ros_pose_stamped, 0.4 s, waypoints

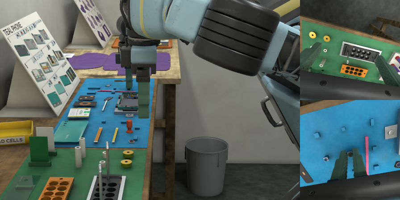R 487 -489 21, 0 0 -100, -1 100 0, 12. L 396 238 182, 1 -1 -100, -4 100 -1, 110. Base. Camera 346 1180 477, 4 -95 -29, -100 -4 0
right_pose: {position: {x: 0.4869, y: -0.4891, z: 0.0208}, orientation: {x: 0.003, y: -1.000, z: 0.000, w: 0.001}}
right_gripper: {position: 0.0122}
left_pose: {position: {x: 0.3957, y: 0.2384, z: 0.1819}, orientation: {x: -0.019, y: 1.000, z: -0.003, w: 0.003}}
left_gripper: {position: 0.1100}
base: {forward: 0.0000, left: 0.0000, turn_left: 0.000}

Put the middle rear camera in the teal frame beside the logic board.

right_pose: {position: {x: 0.4866, y: -0.4887, z: 0.0223}, orientation: {x: 0.004, y: -1.000, z: 0.000, w: 0.001}}
right_gripper: {position: 0.0092}
base: {forward: -0.0001, left: 0.0000, turn_left: 0.000}
